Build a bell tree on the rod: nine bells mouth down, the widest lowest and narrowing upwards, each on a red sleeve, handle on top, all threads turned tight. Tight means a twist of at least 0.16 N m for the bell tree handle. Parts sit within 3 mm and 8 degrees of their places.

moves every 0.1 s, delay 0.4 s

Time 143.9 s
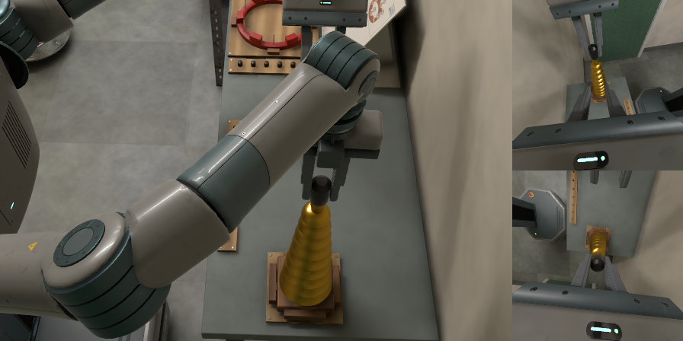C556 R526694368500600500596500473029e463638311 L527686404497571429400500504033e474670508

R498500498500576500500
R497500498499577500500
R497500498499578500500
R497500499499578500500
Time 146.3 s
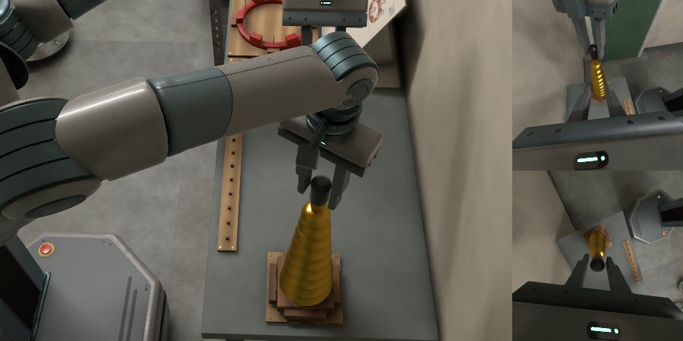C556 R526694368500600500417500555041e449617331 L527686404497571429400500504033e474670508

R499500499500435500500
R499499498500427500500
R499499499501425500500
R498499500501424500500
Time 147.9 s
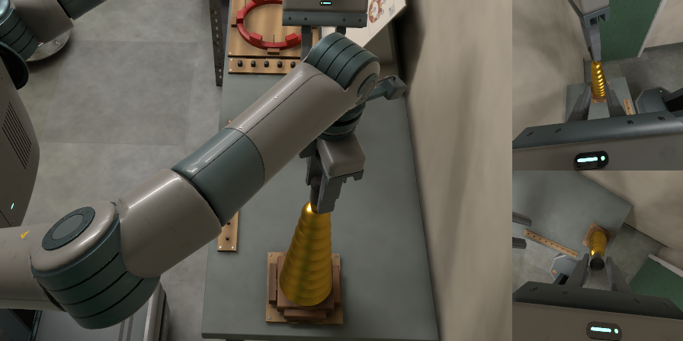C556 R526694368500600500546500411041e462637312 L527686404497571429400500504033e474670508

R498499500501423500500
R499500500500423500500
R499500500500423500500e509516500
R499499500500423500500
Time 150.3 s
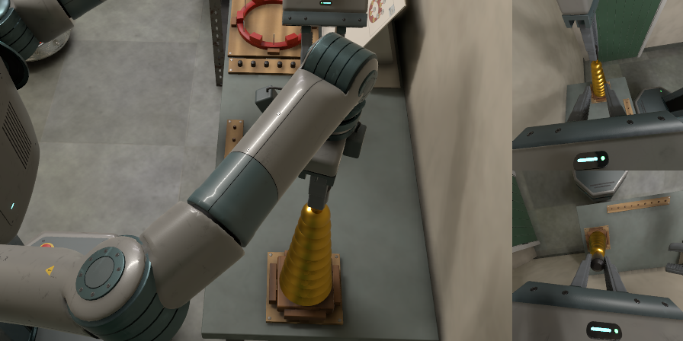C556 R526694368500600500549500587030e467646309 L527686404497571429400500504033e474670508

R498500498500578500500
R498500498500578500500e493484508
R498500498500579500500
R498500498500578500500
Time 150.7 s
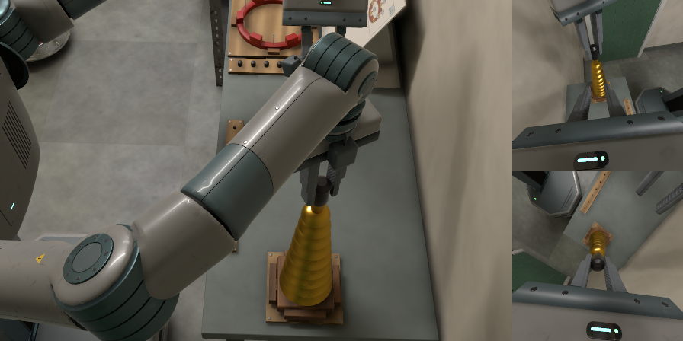C556 R526694368500600500597500523030e464642310 L528686404497571429400500504033e474670508

R498500498500576500500
R498500499500574500500
R498500499500574500500
R498500499500576500500
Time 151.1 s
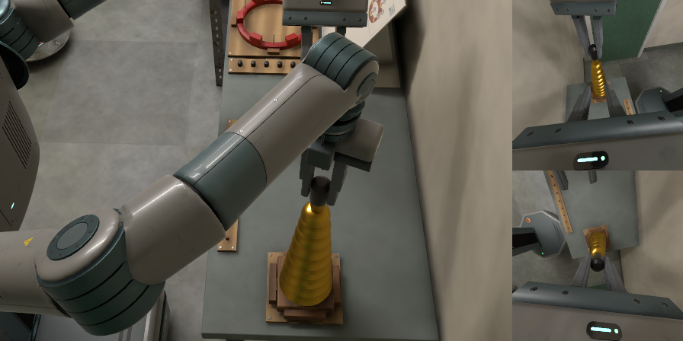C556 R526694368500600500582500443030e462636311 L527686404497571429400500504033e474670508

R498500498500577500500
R498500499500578500500
R498500499500578500500
R498500499500578500500e492484519
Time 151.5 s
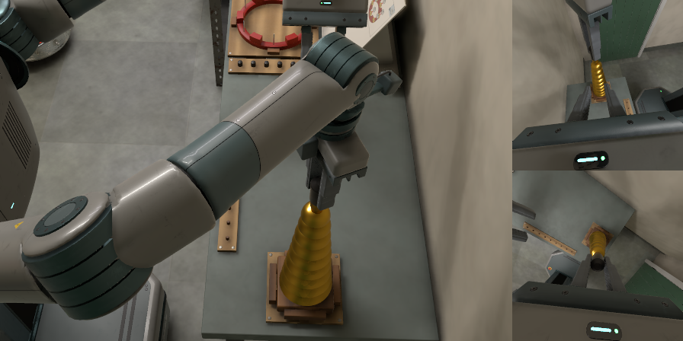C556 R526694368500600500517500401030e459632314 L527686404497571429400500504033e474670508

R498500499500578500500
R498500499500578500500
R498500499500578500500
R498500499500578500500
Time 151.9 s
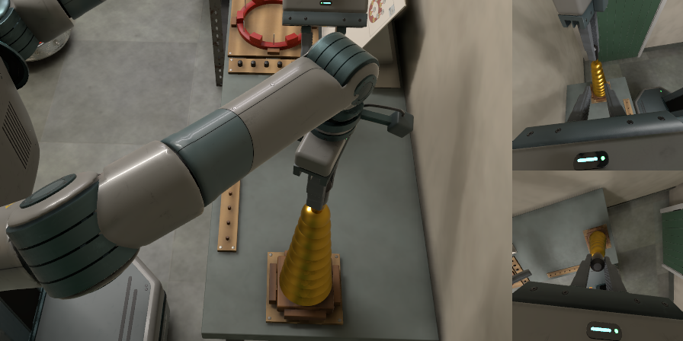C556 R526694368500600500439500421030e456627317 L527686404497571429400500504033e474670508

R498500499500578500500e491485527
R498500499500576500500
R498500498499558500500
hold
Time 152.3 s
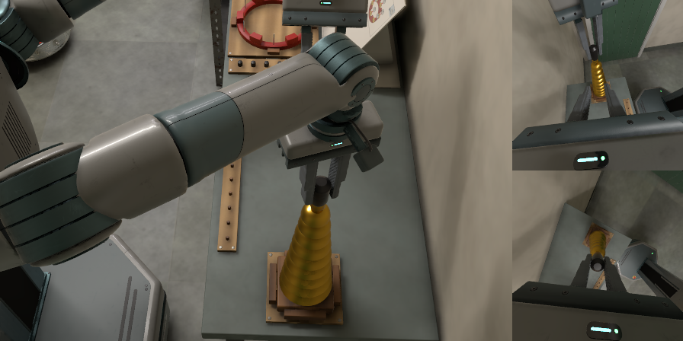C556 R526694368500600501400500492030e452622323 L527686404497571429400500504033e474670508

hold
R498499499500505500500
hold
hold
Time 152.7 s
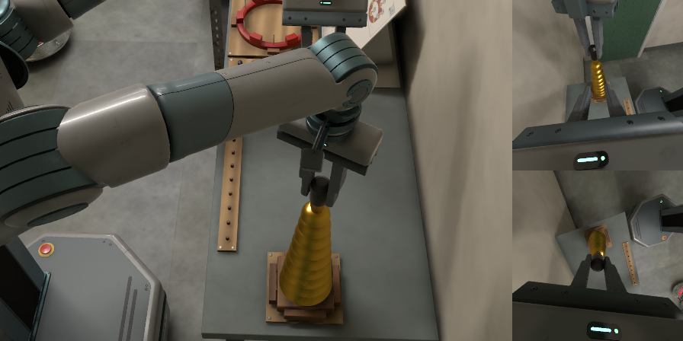C556 R526694368500600500417500556030e449617330 L527686404497571429400500504033e474670508

R499499499500500500512
hold
hold
hold
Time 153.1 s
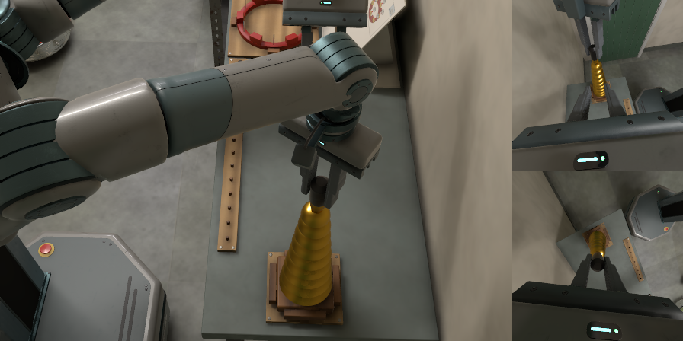C556 R526694368500600500420500560030e449617330 L528686404497571429400500504033e474670508

R499500499500497500500
R498500500500479500500e512514483
R498499499500456500500
R498499499500437500500
R499499498500427500500
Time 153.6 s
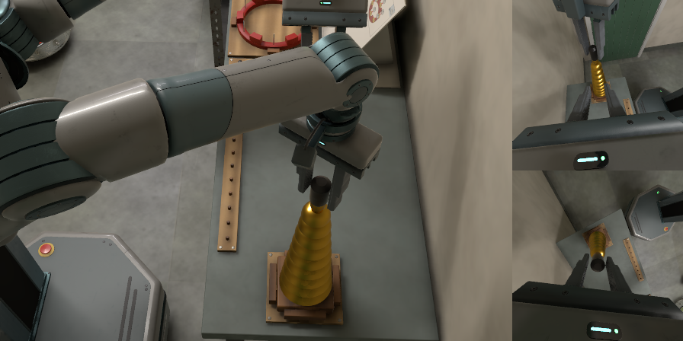C556 R526694368500600500419500559042e449617330 L527686404497571429400500504033e474670508

R499499499500424500500
R499499500500423500500
R499499499501423500500
R499499499501422500500
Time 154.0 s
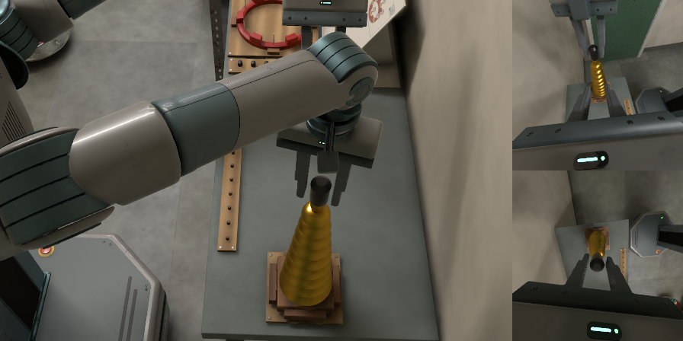C556 R526694368500600500400500509042e453622323 L528686404497571429400500504033e474670508

R499499499501422500500
R499500499500422500500
R499500500500422500500e513520492
R498499500500422500500
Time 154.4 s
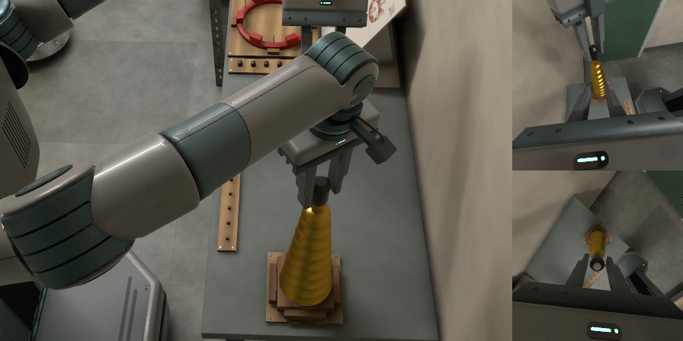C556 R526694368500600500426500433042e457628316 L527686404497571429400500504033e474670508

R498499500500422500500
R498499499500422500500
R499500499500422500500e511519496
R499500500500422500500
